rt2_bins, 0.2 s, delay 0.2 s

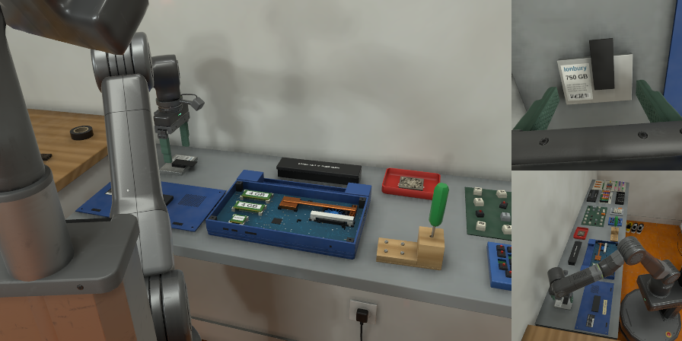R 712 60 871, 0 0 -100, -94 33 0, 93. Base. Camera -486 -192 1438, 88 3 -47, 0 -100 -5

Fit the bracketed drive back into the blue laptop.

0 128 128 119 128 128 128 0 128 128 128
